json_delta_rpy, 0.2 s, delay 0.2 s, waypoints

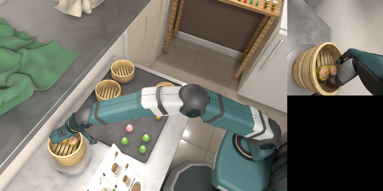R 731 332 148, 27 -24 -93, 59 81 -4, 19, tips 15 23 124, 15 70 125, 6 44 63. Base. Camera 300 545 1016, 24 -54 -81, -87 -49 7

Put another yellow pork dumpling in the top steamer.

{"arm": {"position": {"x": 0.0, "y": 0.0, "z": 10.0}, "rotation": {"roll": 0.0, "pitch": 0.0, "yaw": -0.4}, "grip": 0.23, "thumb": {"thumb_x": -0.1, "thumb_y": -2.8, "thumb_z": -0.1}, "index": {"index_x": -0.1, "index_y": 2.2, "index_z": -0.1}, "middle": {"middle_x": 0.0, "middle_y": -1.0, "middle_z": 7.0}}, "base": {"forward": 0.5, "left": 0.0, "turn_left": 0.0}}
